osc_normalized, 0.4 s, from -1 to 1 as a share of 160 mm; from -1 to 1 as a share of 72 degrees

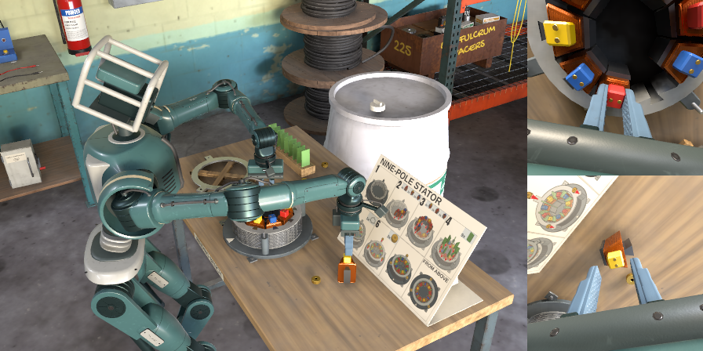R 607 -251 124, 0 -1 -100, -22 -98 1, 39. L 422 86 96, 0 0 -100, -98 18 0, 20. Base. Camera 279 -1450 1130, 7 85 -53, 99 -12 -5

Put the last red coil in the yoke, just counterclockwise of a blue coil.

[-0.009, 0.005, -0.147, 0.000, 0.000, 0.007, 0.30, 0.002, 0.002, -0.012, -0.006, -0.003, -0.001, 0.37, 0.000, 0.000, 0.000]
